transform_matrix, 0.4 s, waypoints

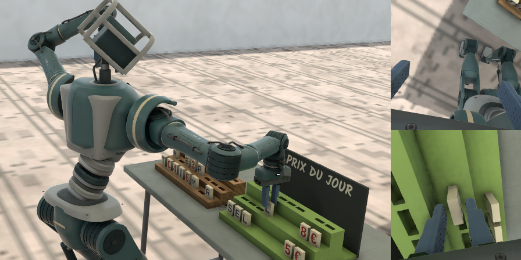R 289 -502 114, -1 1 -100, -95 31 1, 25. L 268 277 434, 1 0 -100, 0 -100 0, 110. Base. Camera -1053 -1325 846, 72 62 -31, 66 -75 4
right matrix: -0.307 -0.952 -0.009 0.289 -0.952 0.306 0.014 -0.502 -0.011 0.013 -1.000 0.114; gripper: 0.025
left matrix: 1.000 0.001 0.008 0.268 0.001 -1.000 0.004 0.277 0.008 -0.004 -1.000 0.434; gripper: 0.110
base: 0.000 0.000 0.000

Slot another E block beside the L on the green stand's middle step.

right matrix: -0.307 -0.952 -0.008 0.300 -0.952 0.307 0.015 -0.471 -0.012 0.012 -1.000 0.166
